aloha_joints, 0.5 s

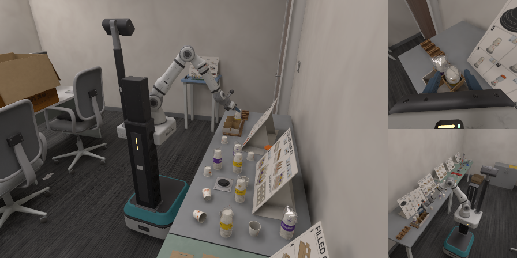R joints 68 32 118 -62 -30 -145, 380 -524 935, 65 -43 -63, -55 -84 0, 58. Torso joints 485. Base. Camera -1352 -864 1606, 84 33 -43, 37 -93 -1
[1.182, 0.553, 2.054, -1.085, -0.516, -2.529, 0.53, 0.485, 0.000, 0.000, 0.000]

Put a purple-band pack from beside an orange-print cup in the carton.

[1.307, 0.439, 2.140, -1.137, -0.507, -2.475, 0.68, 0.485, 0.000, 0.000, 0.000]
